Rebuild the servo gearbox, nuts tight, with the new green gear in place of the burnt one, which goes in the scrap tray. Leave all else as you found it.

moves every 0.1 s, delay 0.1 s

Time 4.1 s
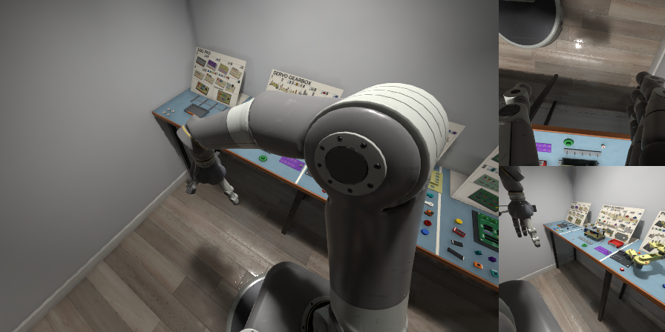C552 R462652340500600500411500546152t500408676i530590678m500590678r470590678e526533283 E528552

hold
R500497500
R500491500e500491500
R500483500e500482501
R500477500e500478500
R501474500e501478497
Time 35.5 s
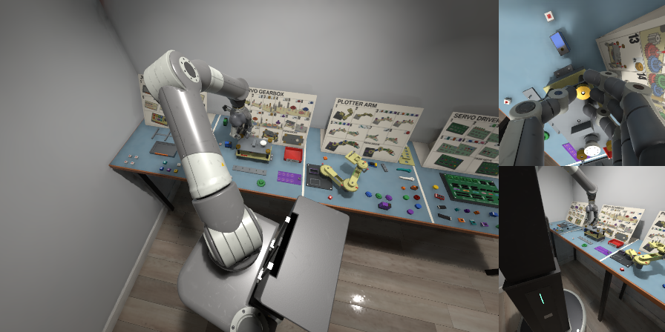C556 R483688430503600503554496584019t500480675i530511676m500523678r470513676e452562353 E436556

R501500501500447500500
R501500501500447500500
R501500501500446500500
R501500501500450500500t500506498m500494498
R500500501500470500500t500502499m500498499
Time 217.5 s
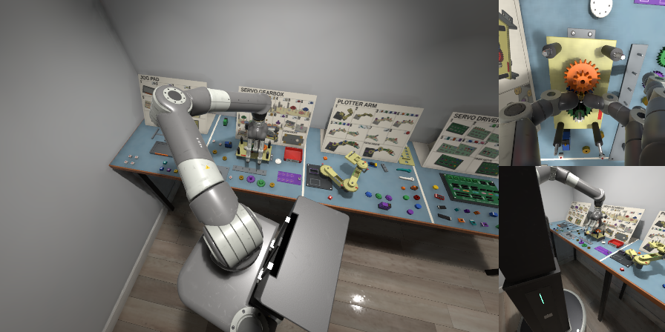C556 R505698416499600495481495402005t500483658i530598675m500512660r470598675e438588360 E436556

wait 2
Rt500503499m500496498
Rt500501500m500499500
Rt500499500m500501500
Rt500497500m500503500
Rt500495500m500504500
Rt500494500i500509495m500508500r500509495
Rt500497500i500515491m500506500r500515491
Ri500519487r500519487
Ri500516488r500516488
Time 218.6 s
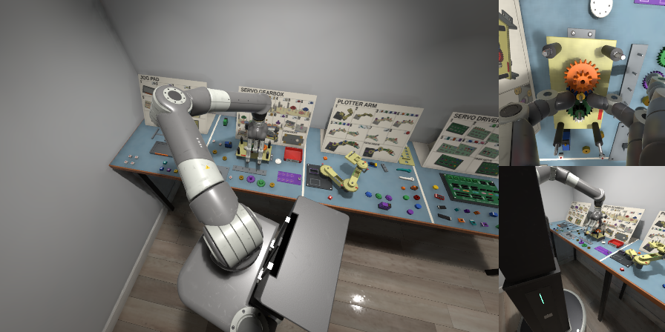C556 R505698416499600495481495402017t500478658i530606671m500519660r470606671e438588360 E436556

Ri500511491r500511491
R500497499i500508494r500508494
R500489499
R495484501t500494500m500506500
R484485503t500493500i500501499m500507500r500501499
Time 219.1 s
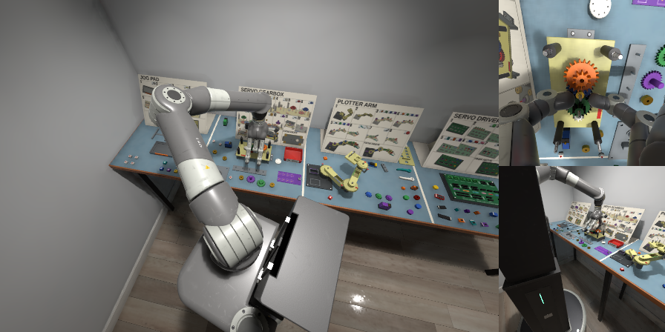C556 R505696416499600495481495402019t500478658i530624658m500520660r470624658e438587359 E436556

R478492504t500494500
R484504503
R492513502
R498516501
R499513500
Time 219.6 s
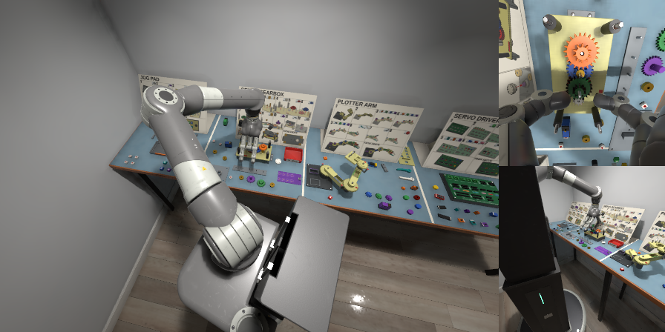C556 R497695418499600495481495402032t500472658i530625657m500527660r470625657e434587357 E436556

hold
R500501500
hold
hold
Rt500507500m500495500
hold
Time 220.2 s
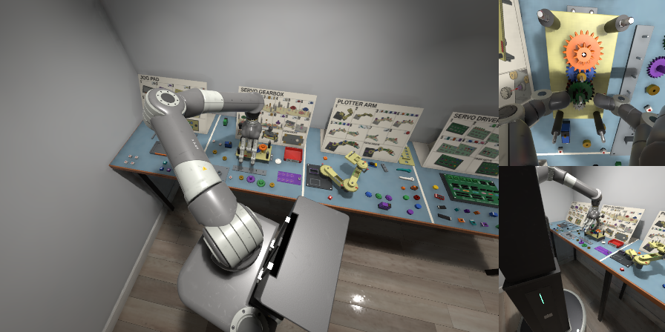C556 R497698418499600495481495402032t500471658i530625657m500527660r470625657e434589357 E436556

Rm500495500
Rm500495500
Rt500502500m500495500
Rt500497500m500495500
Rm500494500
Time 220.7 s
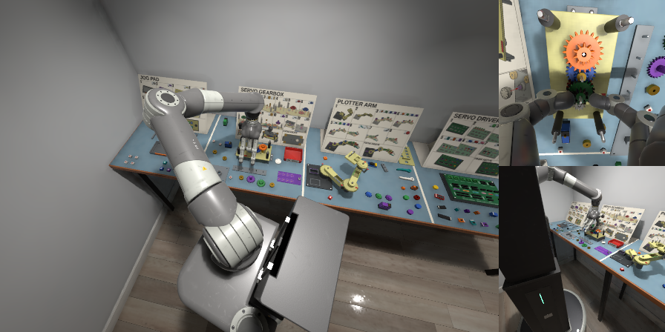C556 R497698418499600495481495402018t500478658i530625657m500520660r470625657e434589357 E436556

Rm500495500
Rm500494500
Rt500502499m500498498
Rt500504499i500495504m500496497r500495504
Rt500505498i500493506m500494496r500493506
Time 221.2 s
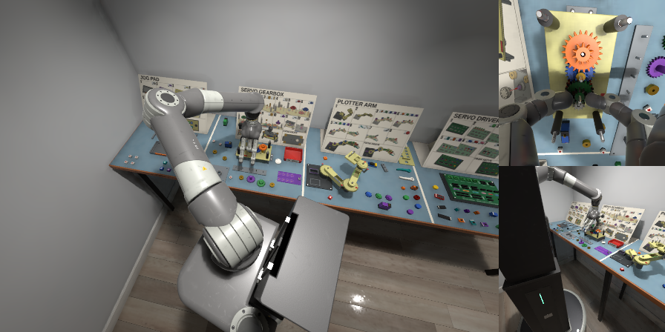C556 R497698418499600495481495402016t500476658i530624657m500515661r470624657e434589358 E436556

Ri500493506r500493506
Rt500504498i500492506m500493496r500492506
R500499500i500492506r500492506
R500495500i500492506r500492506
R500491500i500492505r500492505
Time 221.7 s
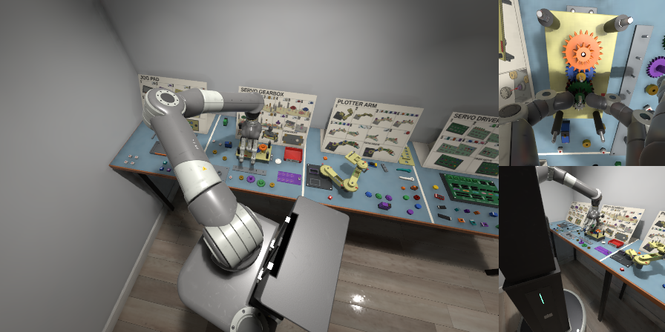C556 R497698417499600495481495402015t500477658i530613666m500515660r470613666e434589357 E436556

R500489500i500492505r500492505
R500488500i500492505r500492505
R500488500i500492505r500492505
R500488500
R500489500
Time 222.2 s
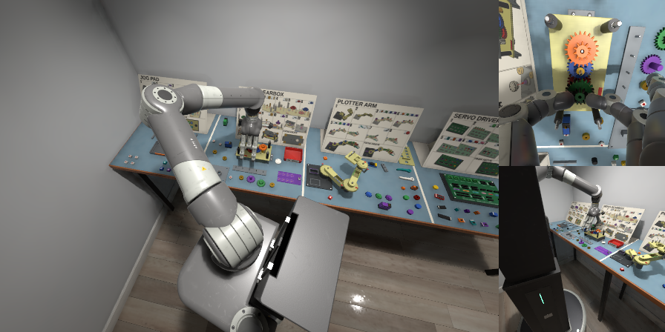C556 R497692417499600495481495402015t500477658i530601674m500515660r470601674e434585356 E436556

R500492500
R500496500
R500499500499500500500
hold
hold
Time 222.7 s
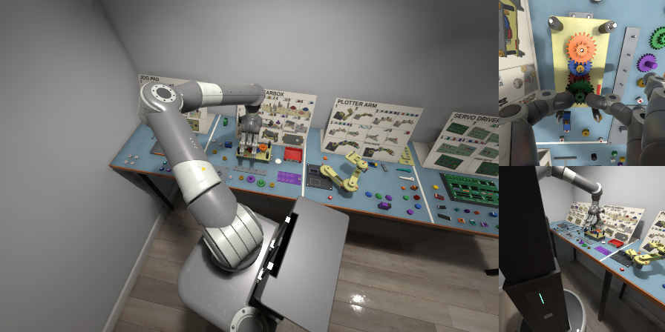C556 R497689418499600495481495402015t500477658i530599675m500515660r470599675e434583355 E436556

R506498499500502500500
R515494499500506501500
R528489498499512502500
R539486497499516503500
R548487496499519504500
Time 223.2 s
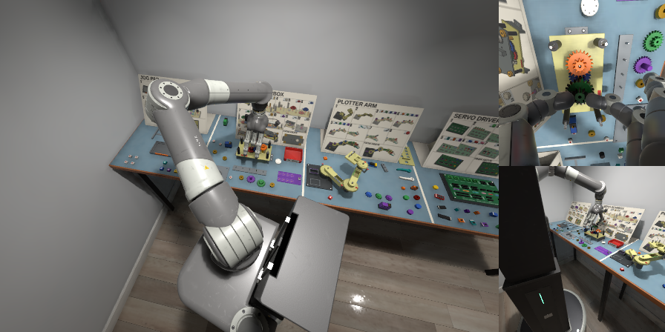C556 R506685417497600494468493405015t500477658i530599675m500515660r470599675e438582358 E436556

R552490495499521504500
R553496496500521504500
R553501496500521504500
R552509495500522504500
R550517495501522504500
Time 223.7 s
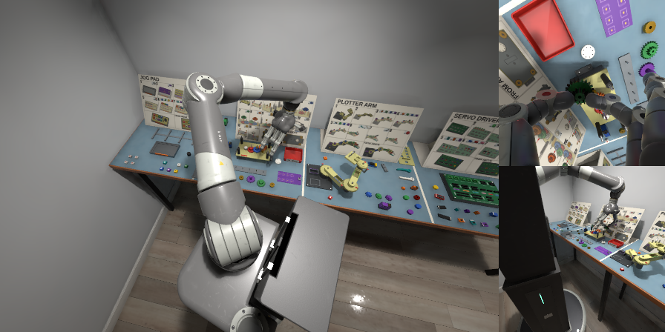C556 R535683415487599496434488426015t500477658i530599675m500515660r470599675e461584368 E436556

R545522496501520503500
R538522496501517503500
R525519497501511502500
R512514499501505500500
R502507500501502499500
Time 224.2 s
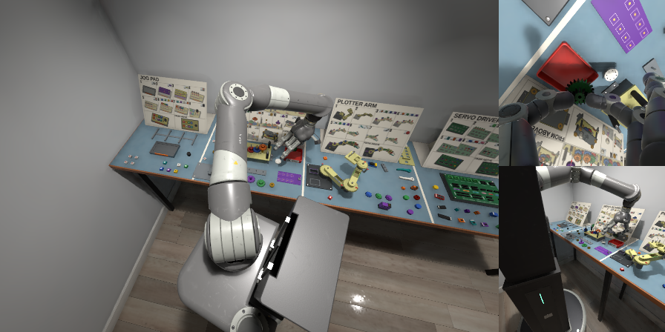C556 R554694413480598502416483449015t500477658i530599675m500515660r470599675e481594374 E436556

hold
R500500500
hold
R500501500501500500500
R504506500505500498500
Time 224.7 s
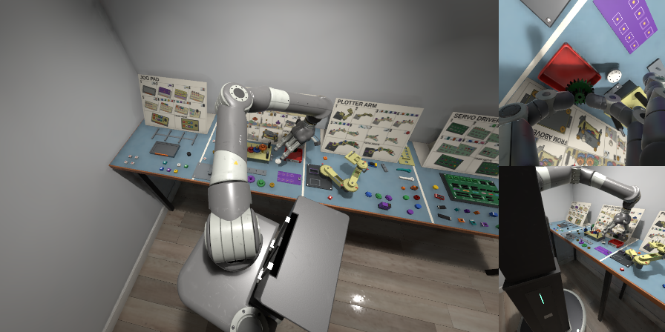C556 R555695413481598503415485449015t500477658i530599675m500515660r470599675e482595375 E436556

R509511499509501496500
R511517499512502494500e491507501
R512520500512502494500e493511502
R508519500508502496500
R504517499504501498500
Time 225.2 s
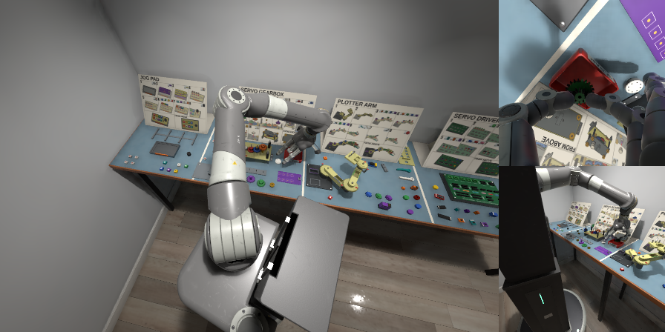C556 R560703414488597520413500450015t500477658i530599675m500515660r470599675e480598375 E436556

R501515499
R500513499
R500507500
hold
hold
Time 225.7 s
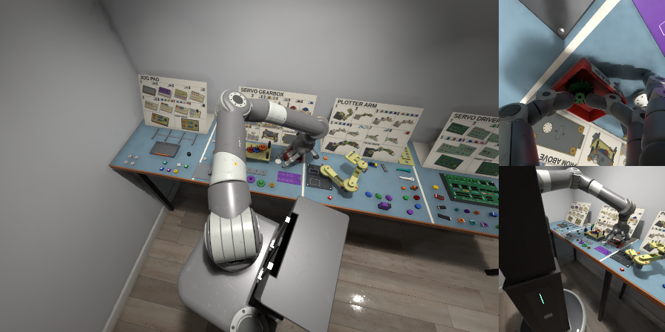C556 R561710413489597522413502451015t500477658i530599675m500515660r470599675e480603376 E436556

hold
R500500500
Rt500502499m500497499
Rt500501500m500499500
Rt500498500m500502500
Rt500497500m500503500
Rt500495500m500505500
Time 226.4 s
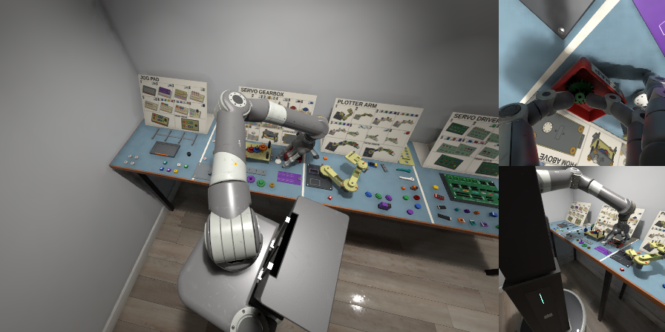C556 R561710414490597522413502451015t500477658i530599675m500515660r470599675e480603376 E436556

Rt500498500i500512492m500506500r500512492
Rt500501500i500519488r500519488
Ri500519487r500519487
Ri500514489r500514489
hold
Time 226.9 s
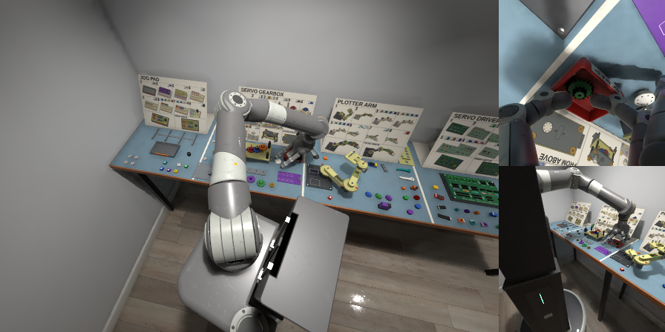C556 R561710414490597522413502451024t500475658i530616664m500522660r470616664e480603376 E436556

R499495500t500496500i500503497m500504500r500503497
R499488499
R489485491498499500500
R473490477496497499500i500505496r500505496
R461494468495495498500i500506495r500506495
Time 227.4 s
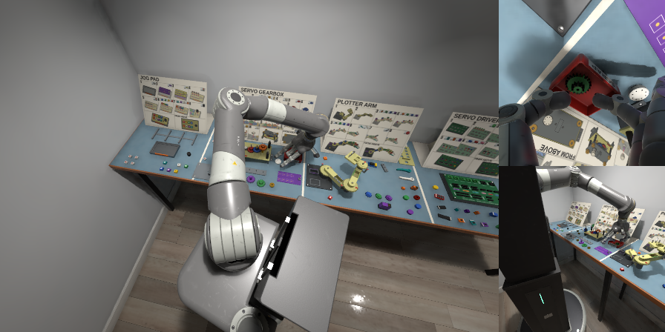C556 R558706412489597521413501450030t500472658i530615665m500526660r470615665e478599375 E436556

R456495464494495498500
R455495463493495498500i500505496r500505496e453489486
R454496462492495499500i500505496r500505496e451490483
R452496461492495499500i500505496r500505496
R453496461493495498500i500505495r500505495
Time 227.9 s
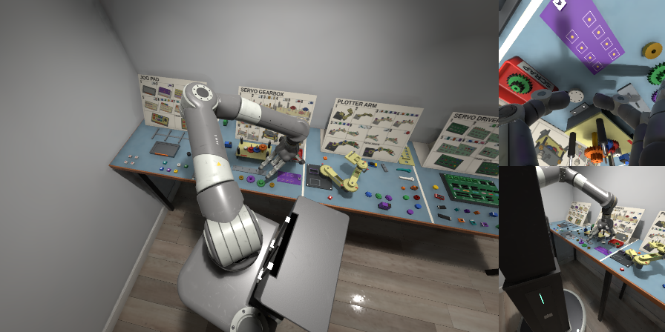C556 R535702392492599510418499442032t500471658i530620661m500526660r470620661e453591368 E436556

R455496462493495498500
R457496464493495498500i500504496
R465499471494496499500r500505496
R478504482496497500500
R491506492
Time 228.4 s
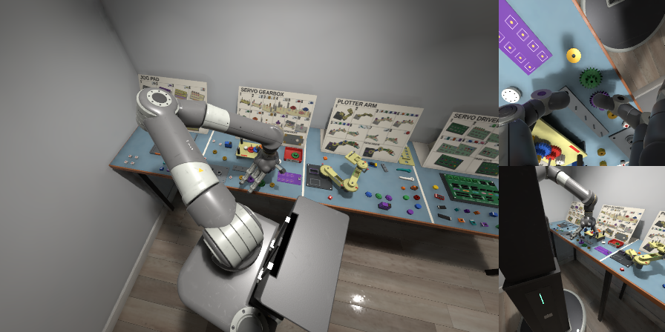C556 R512701372496600499423496436032t500471658i530621660m500526660r470620661e430586353 E436556

Ri500505496
R499501500499500500500
Ri500503497
hold
R500503499
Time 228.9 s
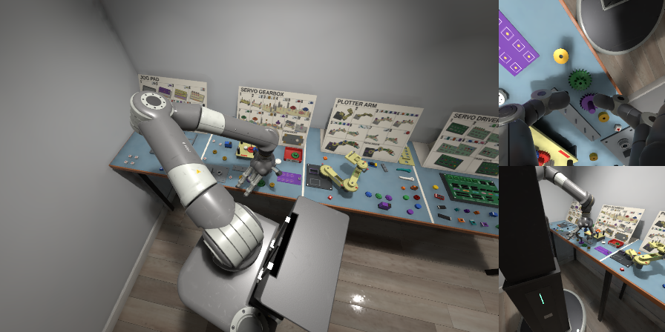C556 R510702370496600497424495435032t500471658i530625656m500526660r470624658e427587352 E436556

R501509498500501500500
R501514498
R500518498500501500500
R500518499
R500515499
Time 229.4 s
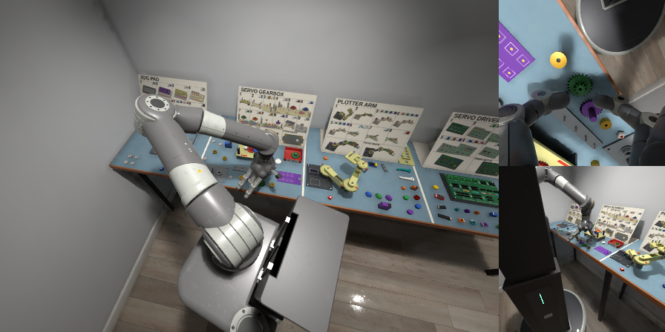C556 R510708369496600496424495436032t500471658i530625656m500526660r470624658e428592354 E436556

R500510499t500505500m500494499r500501499
hold
Rm500495500
Rt500503500m500495500
Rt500503500m500495500
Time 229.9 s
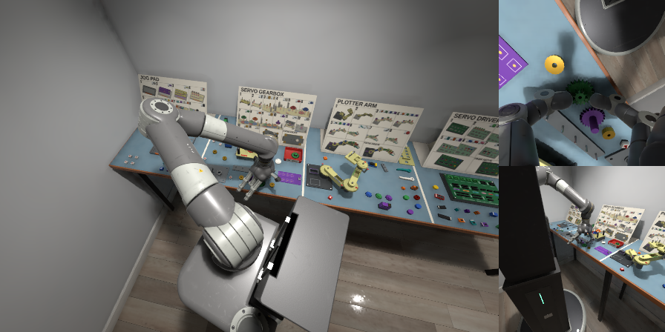C556 R510713369496600496423495436023t500475658i530625656m500521660r470623659e428595355 E436556

Rt500503500m500495500
Rt500504500m500495500
Rt500504500m500495500
Rt500500499i500499501m500498498
Rt500502498i500494505m500495497r500499501
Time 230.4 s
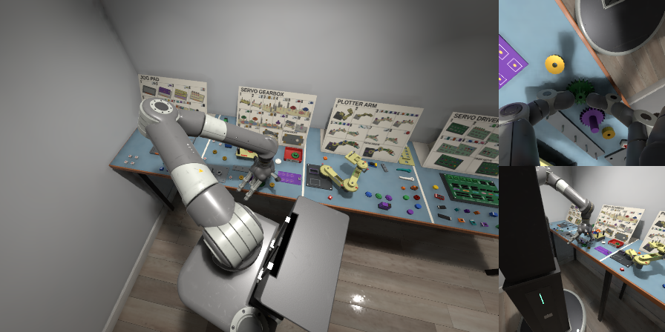C556 R510712369496600497423495436015t500478659i530625656m500517661r470623659e428595355 E436556

Rt500503497i500493506m500493495r500494505
Rt500504498i500493506m500493497r500491507
R500497501i500492506r500491507
R500491501i500492506r500492506
R500486500i500492506r500492505
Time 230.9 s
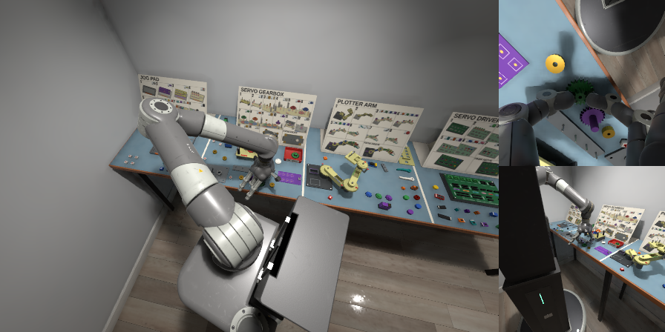C556 R510712369496600497423495436015t500477658i530615664m500516660r470614666e428595355 E436556

R500485499i500492505r500493505
R500489500i500492505m500493496r500494504
R500495500i500492505r500495503
Ri500492505r500499500
Ri500493504r500500499
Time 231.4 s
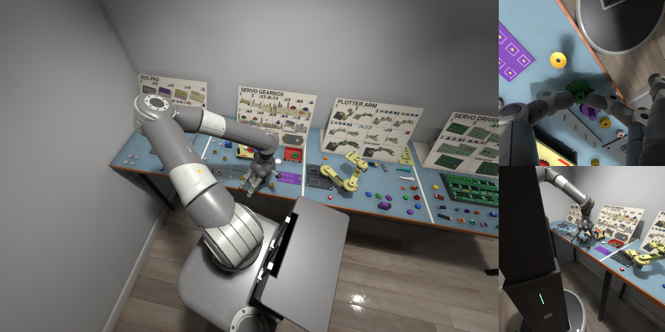C556 R510706369496600497423495436015t500477658i530604672m500516660r470604673e428590353 E436556

Ri500496502r500498501
R499498504500499500500r500495503
R497495511500496500500i500499500r500494503
R494490522500491500500
R491485537500485500500i500498501
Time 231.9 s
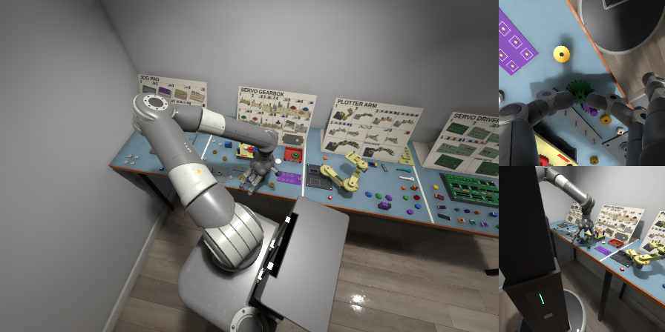C556 R509705373496600496426495433015t500477658i530598675m500516660r470599675e427589353 E436556

R489481546500481500500i500497501r500497501
R488478551500480500500
R487478552500479500500
R487478552500479500500
R487479550501480500500
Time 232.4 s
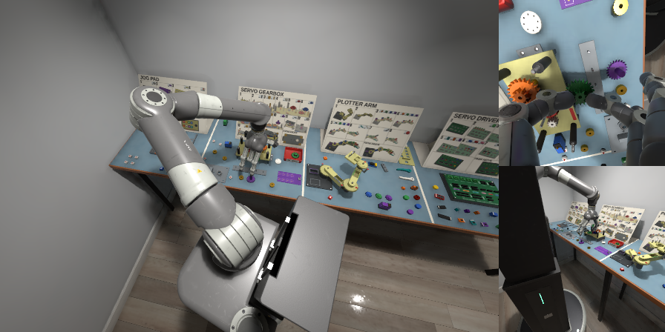C556 R502693399498600495456494410015t500477658i530595676m500516660r470596676e429583352 E436556

R488481546501481501500
R491488535501486500500
R496500519501493500500
R498507506501497500500
hold
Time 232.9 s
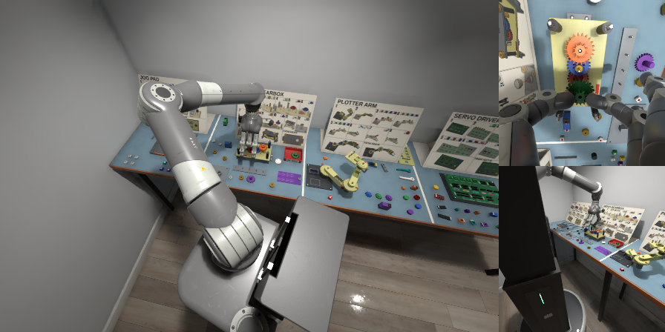C556 R497688417499600494480494402015t500477658i530595676m500516660r470596676e434582355 E436556

hold
hold
hold
R500501500
R500503500
R500505500
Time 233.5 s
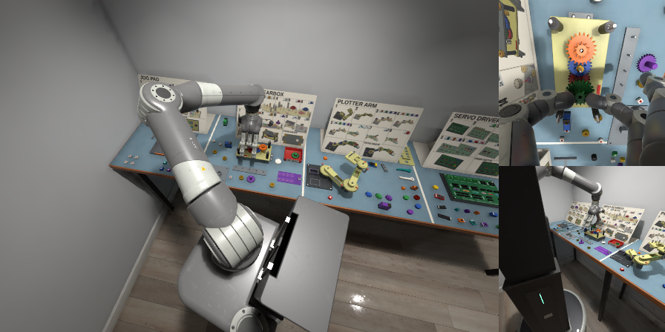C556 R497689417499600495481495402015t500477658i530595676m500516660r470596676e434583355 E436556

R500505500
R500505500
R500505500
R501505500
R501505500
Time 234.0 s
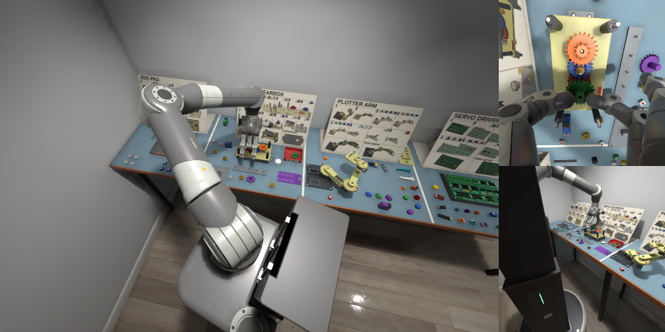C556 R497692418499600495481495402015t500477658i530595676m500516660r470596676e434584356 E436556

R500505500
R500505500
R500505500
R500505500
R500505500500497501500
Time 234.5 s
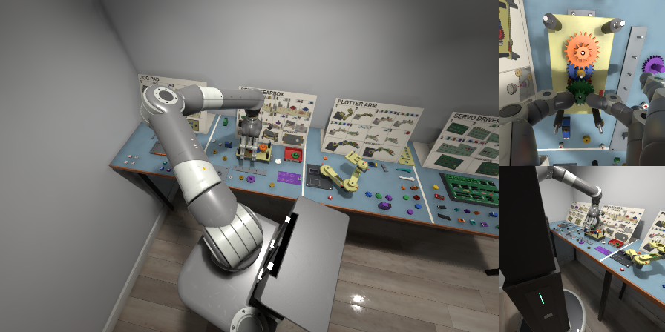C556 R497694418499600495481495402015t500477658i530595676m500516660r470596676e434586357 E436556

R500504500500493501500
R500503500500490500500
R500504500500489499500
R500504500500490500500
R500504500500490500500e501501501
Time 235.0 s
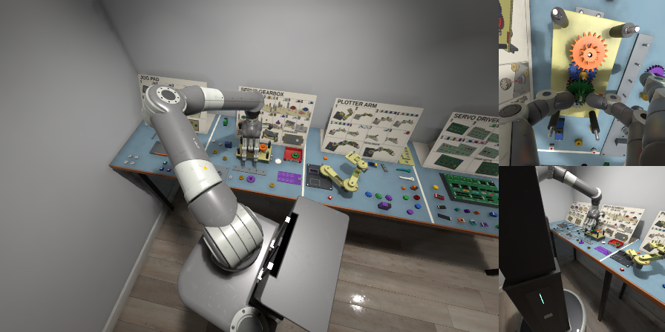C556 R498697418500600495495495400015t500477658i530595676m500516660r470596676e435586357 E436556

R500502500500492500500e499502500
R500501500
hold
hold
hold
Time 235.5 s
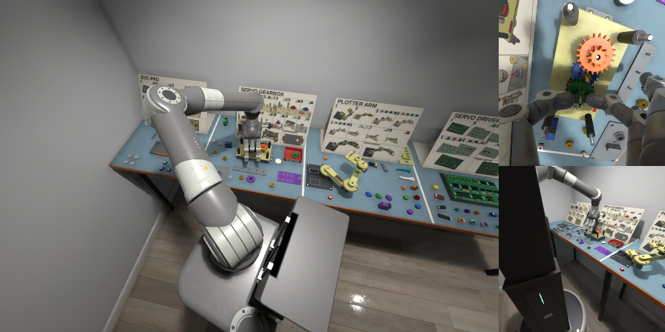C556 R497698418500600495505495400015t500478658i530595676m500516660r470596676e435586357 E436556

Rt500502499m500496498
Rt500500501m500499500
Rt500498500m500502500
Rt500497500m500503500
Rt500495500m500505500
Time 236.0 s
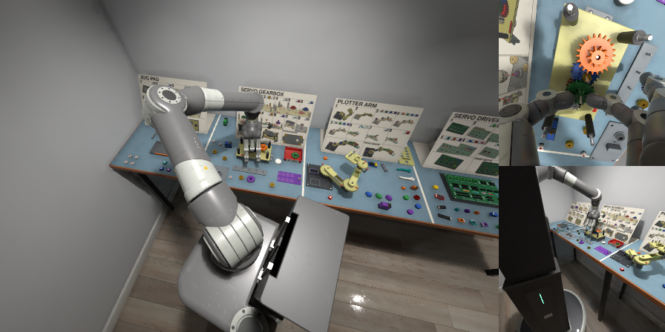C556 R498698418500600495505495400015t500477658i530595676m500516660r470596676e435586357 E436556

Rt500493500i500512494m500509500r500512494
Rt500496500i500517491m500508500r500519489
Ri500520488r500519488
Ri500516489r500516489
Ri500513490r500512491
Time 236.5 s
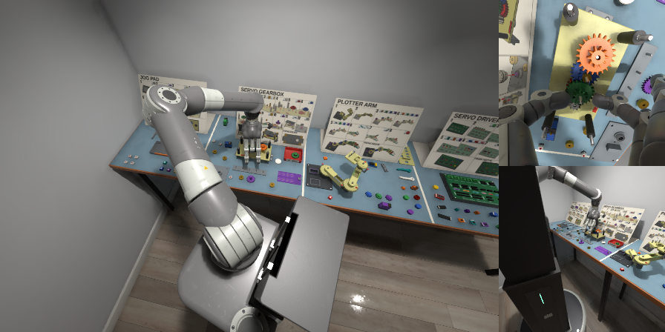C556 R498698418500600495505495400031t500471658i530610668m500525660r470611667e435586357 E436556

Ri500509493r500508493
Ri500506495
R500495500r500502498
R500488500
R506484498500506500500t500505500m500495500r500501499
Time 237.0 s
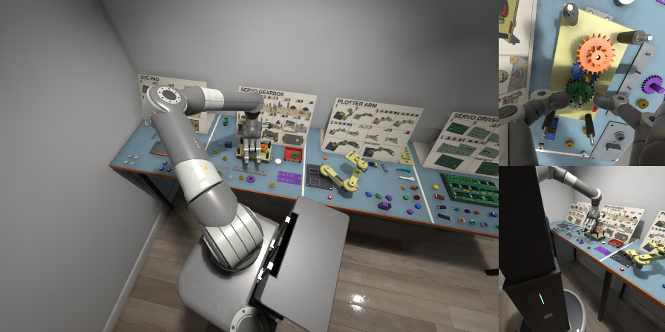C556 R498697417500600495505495400032t500471658i530624658m500526660r470623658e435586357 E436556

R517485496500516500500
R521493496500518500500t500505500m500495500
R515506498500513500500t500504500m500497500
R508514499500507500500t500499499m500498499
R502516499t500503498i500496503m500492497r500498502
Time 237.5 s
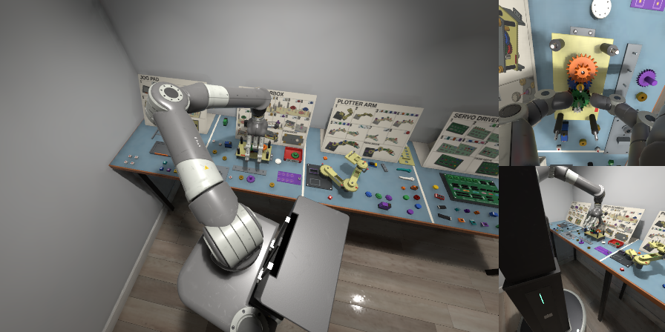C556 R504693416499600495483495402022t500476658i530624657m500521660r470624657e437585359 E436556

R500512499t500500499i500500499m500498499r500500501
R500505500500500500500t500505498i500497503m500492497r500497503
Rt500501501i500503498m500503502r500501499
Rm500504502r500501499
hold
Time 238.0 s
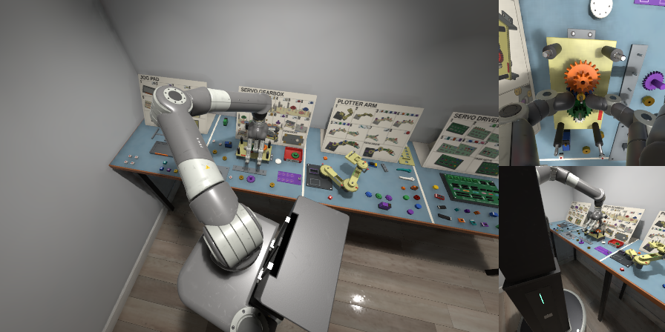C556 R505698416499600495481495402013t500479657i530623658m500515658r470623659e438589360 E436556

Rt500505501m500496501
Rm500495500
Rt500505500m500495500
Rt500505500m500495500
Rm500495500
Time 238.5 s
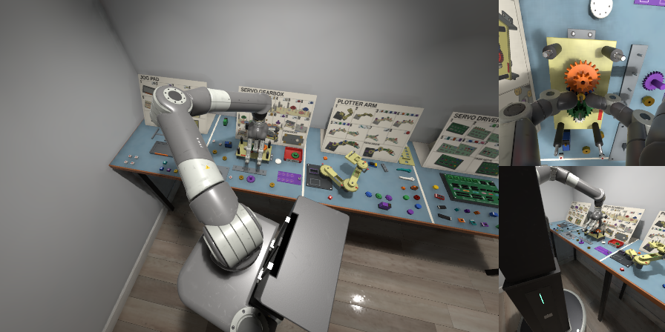C556 R505698416499600495481495402009t500482658i530625657m500515660r470625657e438589360 E436556

Rt500499500m500495500
Rt500500499m500498499
Rt500502498i500497502m500496497r500496504
R500498500t500503498i500494505m500496497r500493506
R500494500t500504498i500493506m500495497r500493506
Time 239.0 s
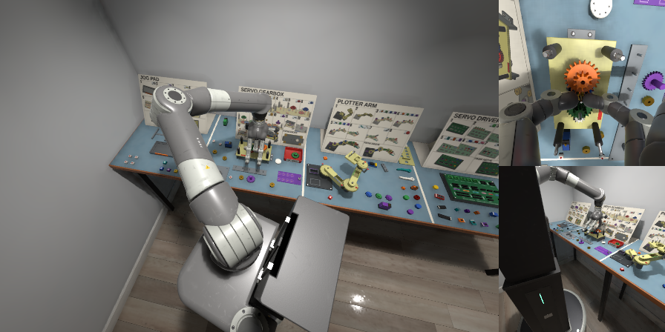C556 R505698416499600495481495402006t500483658i530624658m500512660r470624657e438588360 E436556

R500490500t500505498i500492506m500494497r500492506
R500488500i500492506r500492506
R500488499i500492506r500492506
R500489499i500492505r500492505
R496492501i500492505m500493496r500492505
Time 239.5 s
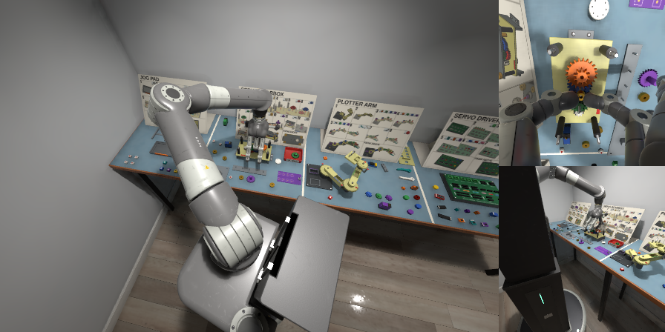C556 R505693416499600495481495402005t500484658i530613667m500512660r470613667e438585359 E436556

R488496503i500492505r500492505
R483499504i500492505r500492505
R482500503
R487500502
R494500501
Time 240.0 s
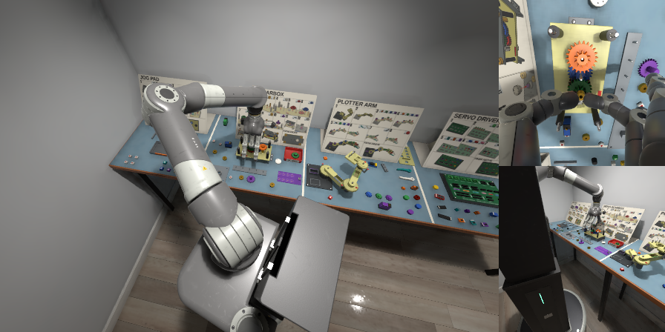C556 R499691417499600495481495402005t500484658i530601674m500512660r470601674e435584356 E436556

hold
R500500500
hold
hold
R500502500
R500504500
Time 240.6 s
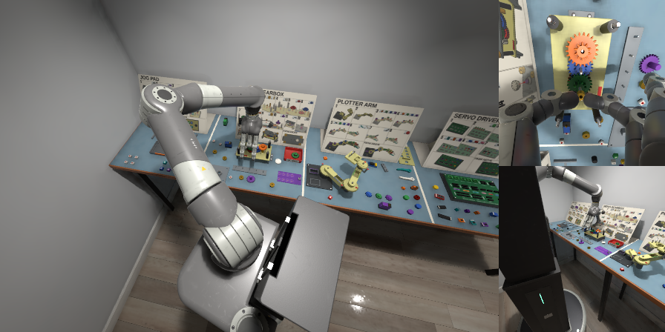C556 R497691418499600495481495402005t500484658i530599675m500512660r470600675e434585356 E436556

R500505500
R500505500
R500505500
R500505500
R500504500
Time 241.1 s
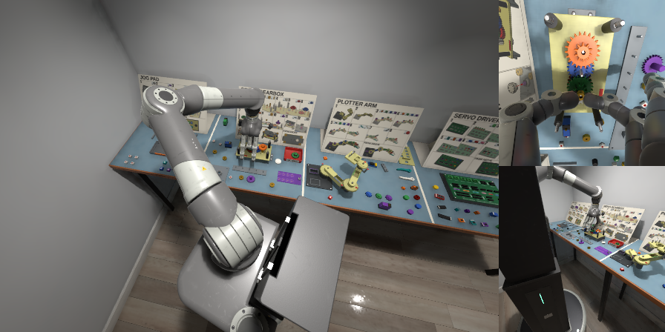C556 R497694418499600495481495402005t500484658i530599675m500512660r470600675e434586356 E436556

R500504500
R500504500
R500503500
hold
hold
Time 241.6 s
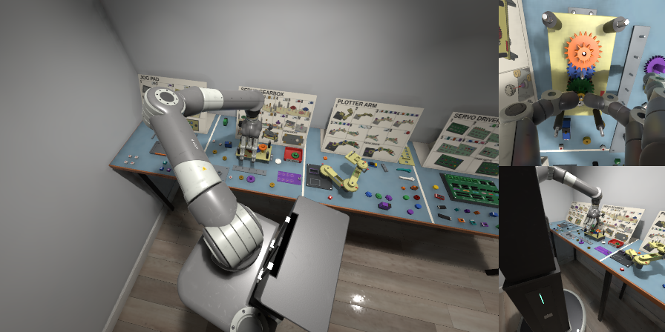C556 R497695418499600495481495402005t500484658i530599675m500512660r470600675e434587357 E436556

Rt500502499m500497499
Rt500501500m500499500
Rt500498500m500502500
Rt500497500m500503500
Rt500495500m500505500
Rt500494500i500508495m500507500r500508495
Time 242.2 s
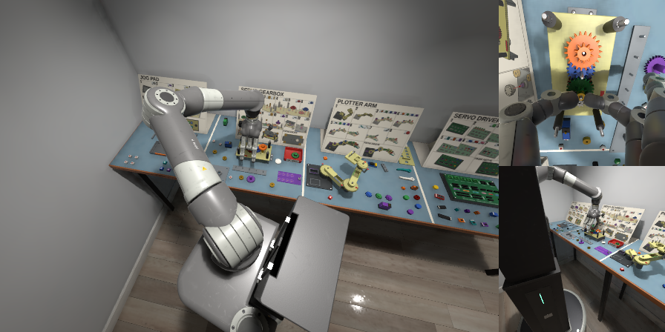C556 R497696418499600495481495402008t500483658i530599675m500513660r470600675e434587357 E436556

Rt500496500i500514491r500514491
Ri500519487r500515490
Ri500515489r500515489
Ri500512491r500512490
R500496499i500507494r500509493
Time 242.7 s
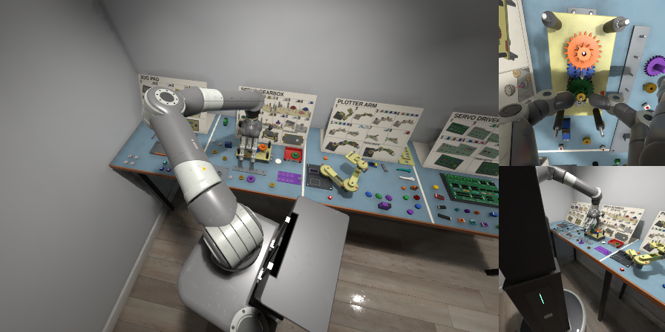C556 R497696418499600495481495402019t500478658i530617663m500520661r470615665e434587357 E436556

R500489499i500504496
R510486498t500494500i500501499m500506500r500503498
R527488495i500503497
R536493493i500503497
R534498493i500505496
